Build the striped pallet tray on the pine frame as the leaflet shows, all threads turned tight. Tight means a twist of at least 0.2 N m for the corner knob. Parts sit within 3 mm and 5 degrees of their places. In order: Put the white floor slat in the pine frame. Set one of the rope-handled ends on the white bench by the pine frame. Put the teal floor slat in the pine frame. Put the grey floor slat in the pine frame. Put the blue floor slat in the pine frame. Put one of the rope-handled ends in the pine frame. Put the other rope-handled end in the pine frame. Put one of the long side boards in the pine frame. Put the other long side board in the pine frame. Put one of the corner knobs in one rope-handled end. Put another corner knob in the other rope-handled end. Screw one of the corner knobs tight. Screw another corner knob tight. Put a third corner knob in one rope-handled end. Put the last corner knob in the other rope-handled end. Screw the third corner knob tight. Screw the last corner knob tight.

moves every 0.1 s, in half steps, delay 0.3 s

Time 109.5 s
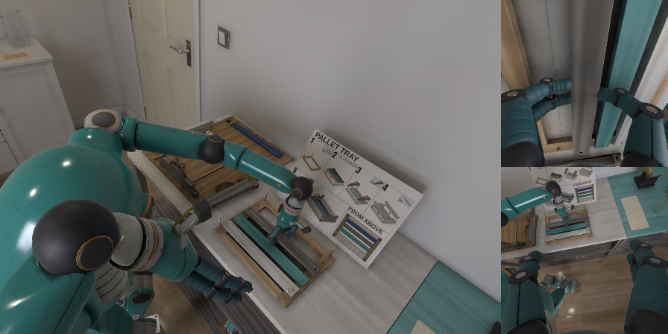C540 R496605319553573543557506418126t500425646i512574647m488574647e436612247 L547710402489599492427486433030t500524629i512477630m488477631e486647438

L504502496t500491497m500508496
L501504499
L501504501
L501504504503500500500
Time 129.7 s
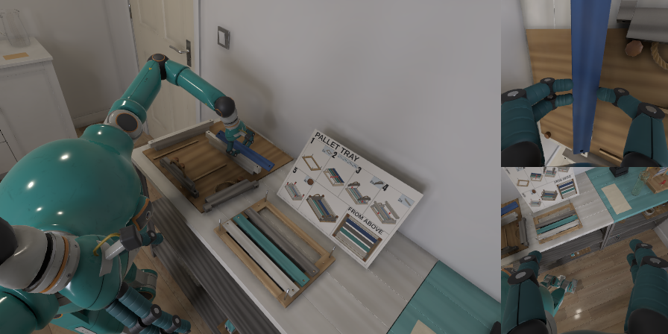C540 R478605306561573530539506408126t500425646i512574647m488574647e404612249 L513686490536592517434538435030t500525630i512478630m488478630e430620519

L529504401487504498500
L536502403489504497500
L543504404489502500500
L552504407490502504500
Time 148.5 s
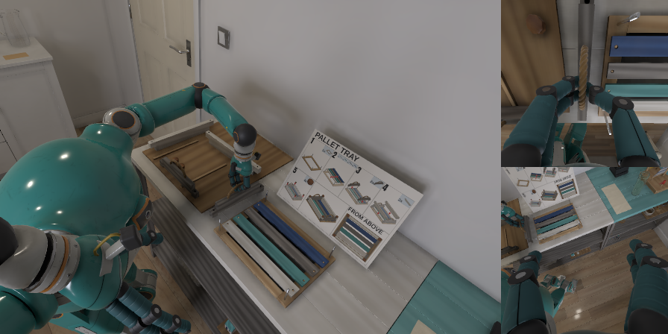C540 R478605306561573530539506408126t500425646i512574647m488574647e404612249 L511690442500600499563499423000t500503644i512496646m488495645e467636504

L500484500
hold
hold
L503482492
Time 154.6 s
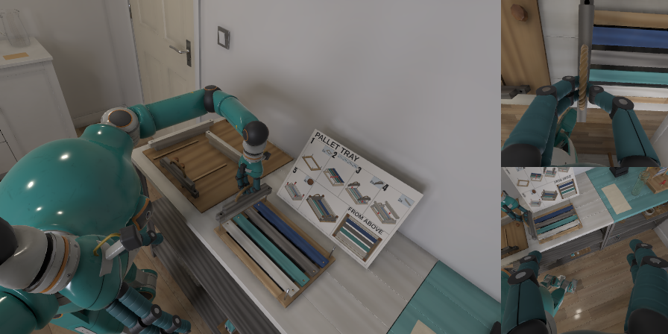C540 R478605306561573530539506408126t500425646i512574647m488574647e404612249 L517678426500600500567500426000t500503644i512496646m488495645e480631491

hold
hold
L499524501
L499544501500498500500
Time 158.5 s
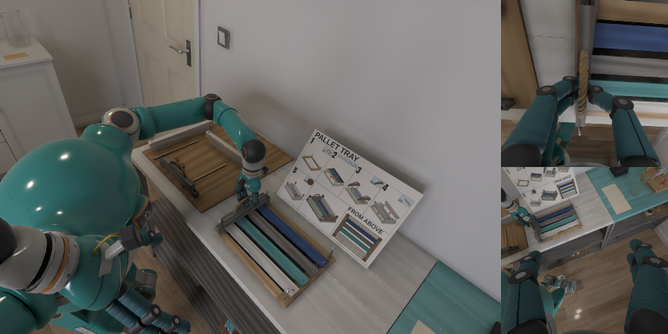C540 R478605306561573531539506408126t500425646i512574647m488574647e404612249 L518694427501600500568500426000t500503644i512497645m488495645e480640491

L500494500t500517502i500485501m500485502
L500492500t500517502i500485501m500486502
L500490500
L500490500
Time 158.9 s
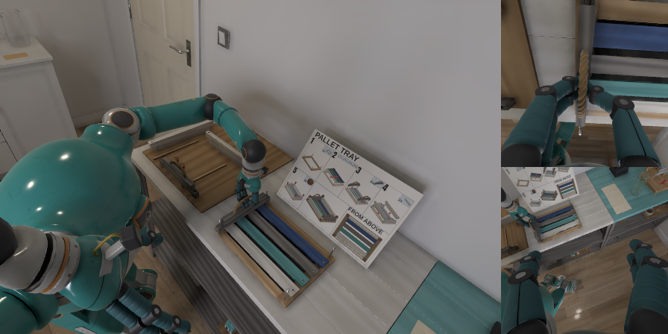C540 R478605306561573530539506408126t500425646i512574647m488574647e404612249 L518694427500600500568500426000t500504644i512495645m488494645e480640491

L501488501
L501478501
L500466500i500499500
L500456500
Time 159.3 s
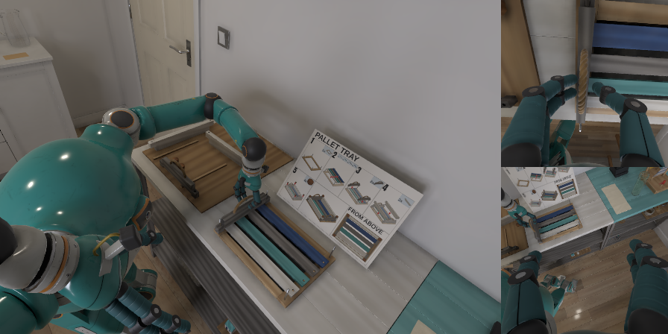C540 R478605306561573530539506408126t500425646i512574647m488574647e404612249 L518692427500600500568500426022t500521646i512481646m488480647e480639491

L500452500
L500460500
L500472500
L500486500
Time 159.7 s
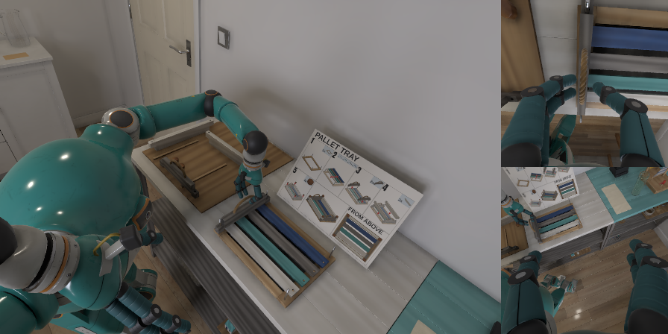C540 R478605306561573531539506408126t500425646i512574647m488574647e404612249 L518685427500600500568500426024t500521646i512480646m488480647e480635491

hold
L500500500
hold
B500500501
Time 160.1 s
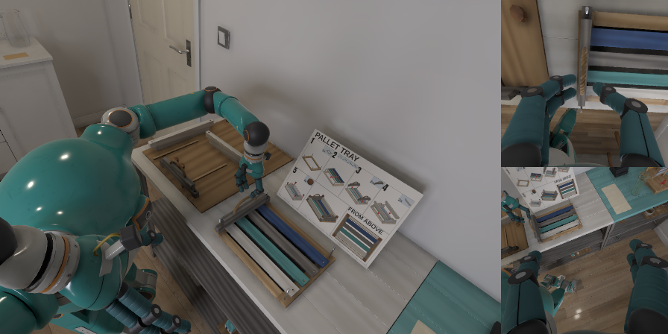C540 R478605306561573530539506408126t500425646i512574647m488574647e404612249 L518678427500600500568500426024t500521646i512480646m488480647e480632491

B499498508
B498495520
B498491534
B497487547
B496485558
B496483566
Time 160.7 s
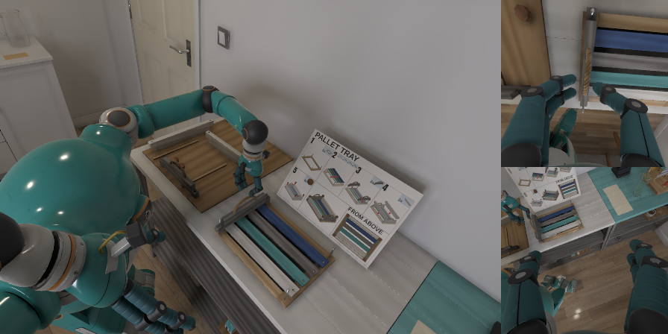C540 R480605308560573532541506409126t500425646i512574647m488574647e408612248 L516678429500600500570500428024t500521646i512480646m488480647e477632492

B495482570
B495481571
B496482570
B496483565
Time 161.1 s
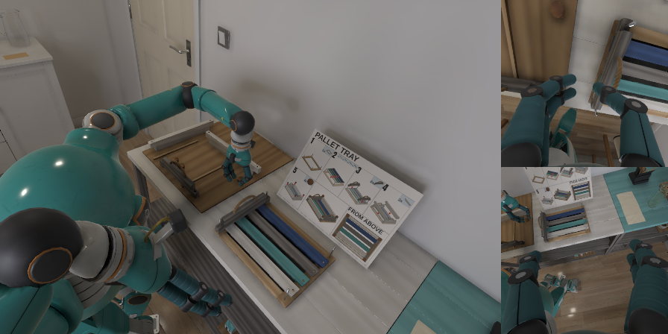C540 R492605317553573543558506419126t500425646i512574647m488574647e436612244 L504678443500600500582500443024t500521646i512480646m488480647e449632497

B496485557
B497488546
B498491535
B498495521
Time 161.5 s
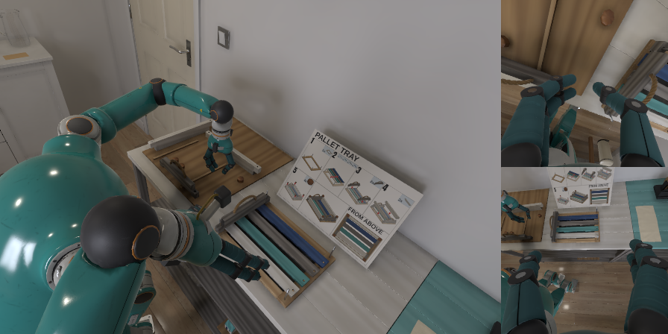C540 R502605327544573552572506431126t500425646i512574647m488574647e457612245 L490678453500600500591500460024t500521646i512480646m488480647e429632497

B499498509
B498498510
B495496522
B492493538
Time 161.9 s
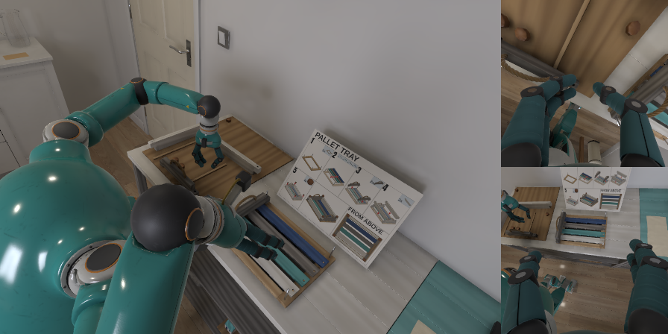C540 R507605334537573557580506440126t500425646i512574647m488574647e471612248 L481678458500600500595500470024t500521646i512480646m488480647e415632495

B490490551
B489488560
B487487567
B486486571
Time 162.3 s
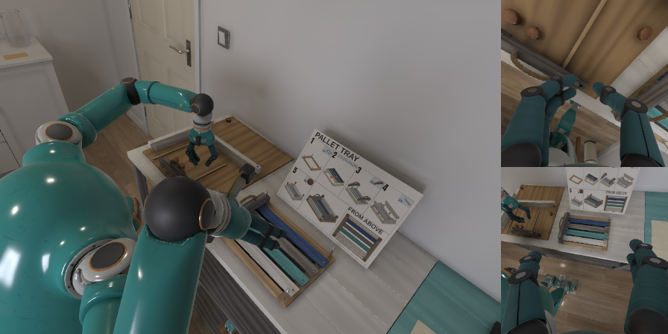C540 R507605339534573559583506445126t500425646i512574647m488574647e478612250 L473678461500600500597500477024t500521646i512480646m488480647e406632493

B486486571
B487487569
B488488562
B490490554
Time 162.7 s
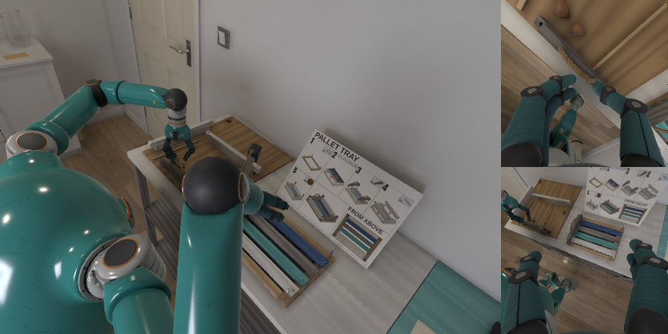C540 R509605352521573565593506463126t500425646i512574647m488574647e497612259 L451678465500600500600500496024t500521646i512480646m488480647e379632483

B492492542
B494494530
B497497515
hold
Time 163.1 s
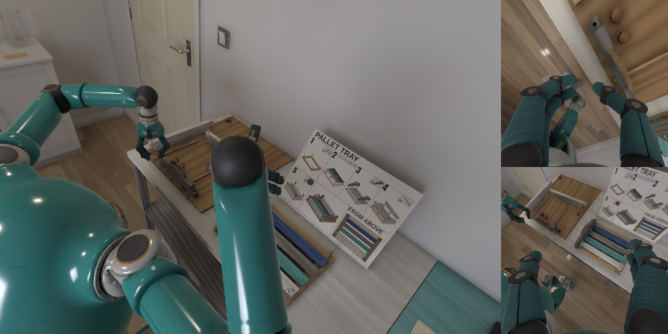C540 R507605365508573568598506482126t500425646i512574647m488574647e514612272 L429678464500600500599500516024t500521646i512480646m488480647e354632468

hold
hold
hold
hold
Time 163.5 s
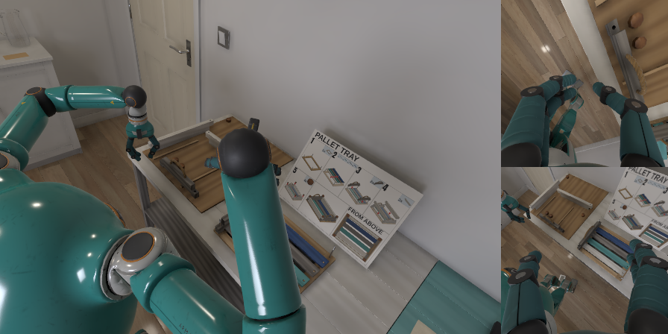C540 R507605369504573568599506487126t500425646i512574647m488574647e519612276 L422678463500600500598500522024t500521646i512480646m488480647e348632463

L508496500503494497500
L517492500507488493500
L527490502511484489500
L533492502511480486500
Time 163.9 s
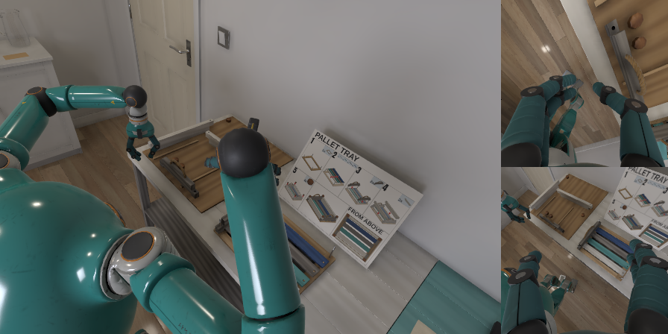C540 R507605369504573568599506487126t500425646i512574647m488574647e519612276 L422678464500600500598500521024t500521646i512480646m488480647e348632463

L538496502511476483500
L541498502513474482500
L540500503510474482500
L542504503510474482500
